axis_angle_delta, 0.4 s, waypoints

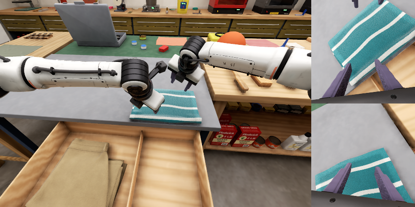R 690 -55 954, 54 3 -84, -41 -86 -29, 64. L 544 74 941, 52 -2 -86, -45 -86 -25, 64. Base. Head 6 43. Camera 152 8 1321, 73 7 -68, 10 -100 0

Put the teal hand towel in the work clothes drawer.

right position: 3.2 4.4 -3.4; rotation: -0.53 -0.09 0.85 24.7
left position: 2.4 -4.8 -2.5; rotation: -0.58 -0.04 0.82 19.1
base: 0.0 0.0 0.0
head: 0.1 0.0
